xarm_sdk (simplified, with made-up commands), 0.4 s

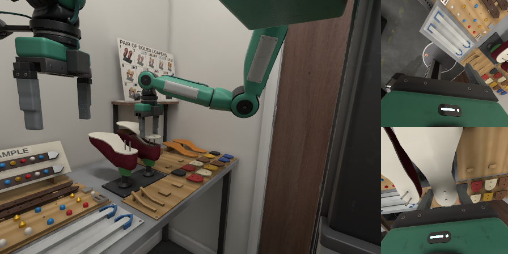R 517 -183 185, 0 0 -100, 2 -100 0, 60. L 340 193 301, 0 0 -100, 50 -86 0, 110. Base. Camera -37 343 353, 55 -82 -18, -83 -56 5
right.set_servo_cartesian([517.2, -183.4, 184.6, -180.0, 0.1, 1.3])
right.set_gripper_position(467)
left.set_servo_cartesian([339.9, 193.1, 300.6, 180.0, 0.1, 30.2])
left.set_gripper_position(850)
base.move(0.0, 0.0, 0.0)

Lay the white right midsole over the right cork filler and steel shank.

right.set_servo_cartesian([517.8, -183.5, 151.9, -180.0, 0.3, 1.4])
right.set_gripper_position(583)
left.set_servo_cartesian([340.0, 193.1, 300.5, 179.9, 0.1, 30.2])
base.move(0.1, 0.1, 0.0)
